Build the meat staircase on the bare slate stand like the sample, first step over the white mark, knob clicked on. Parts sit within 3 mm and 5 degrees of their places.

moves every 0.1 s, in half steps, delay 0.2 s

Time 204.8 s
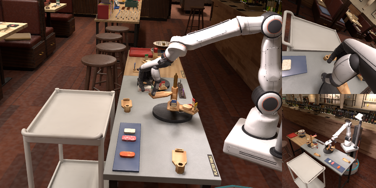C523 R515651617498600502426497567025t522534677i522599678m509562606r486557594l469555585e643556594

R470542459498536499500
R467546457501536498500
R467548457500536500500
R468550455498536499500
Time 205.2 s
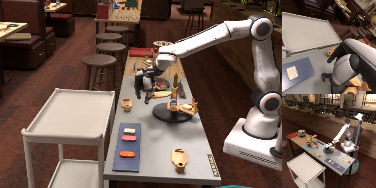C523 R509658610499600502444498583025t522534677i522599678m509562606r486557594l469555585e632558591

R469552454498536499500
R470552452498536499500
R473548452497536500500
R474546453497536500500
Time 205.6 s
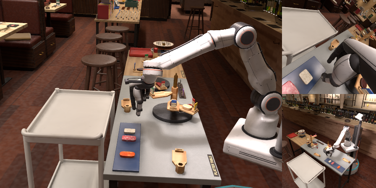C523 R502670600500600502470498595025t522534677i522599678m509562606r486557594l469555585e614567586

R478544458498532499500
R485534470498524499500
R492524480499516502500
R500510490499508502500
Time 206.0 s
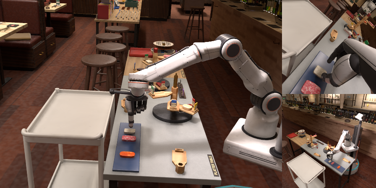C523 R496680590500600501496499600025t522534677i522599678m509562606r486557594l469555585e599579579

hold
hold
hold
R500518503
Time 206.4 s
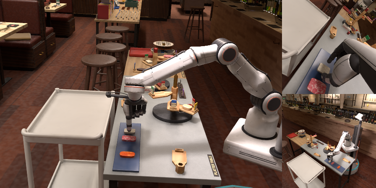C523 R495682587500600500501500600025t522534677i522599678m509562606r486557594l469555585e595584577

R499536504497500500500
R502536504
R503518502
R503504500
